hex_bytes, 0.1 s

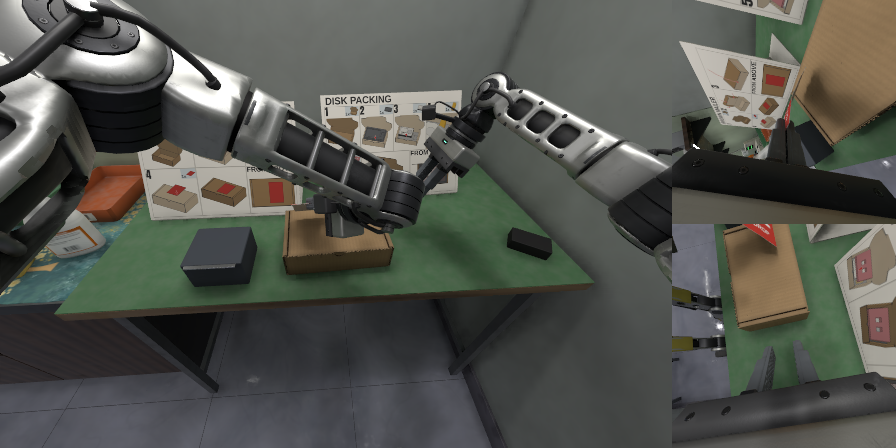R 185 308 458, -47 88 -5, -11 -1 99, 26. L -44 294 380, -58 52 63, 6 80 -59, 0. Base. Camera 460, 0 68 74, 100 0 0

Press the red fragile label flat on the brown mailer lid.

800800800800800800C2C9047E37A8800800800FFC800800800
